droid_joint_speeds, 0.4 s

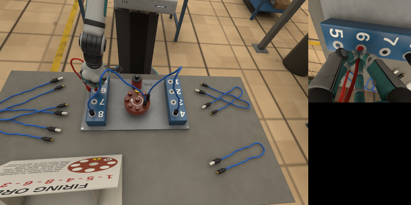R joints 11 43 100 -15 41 44, 577 -142 907, -8 -16 -98, 74 -68 5, 6, tips 0 -11 146, 7 -3 150, 3 8 150, -8 10 146, -13 -5 147. Torso joints 755. Base. Camera 1055 63 1537, -54 9 -84, -2 99 12

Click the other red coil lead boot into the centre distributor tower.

[0.00, -0.14, 0.03, 0.03, 0.11, -0.04, 1.00, 0.000, 0.007, -0.004, -0.009, 0.002, -0.007, -0.007, -0.011, -0.008, 0.006, -0.006, -0.007, 0.009, 0.003, -0.007, 0.000, 0.000, 0.000, 0.000]
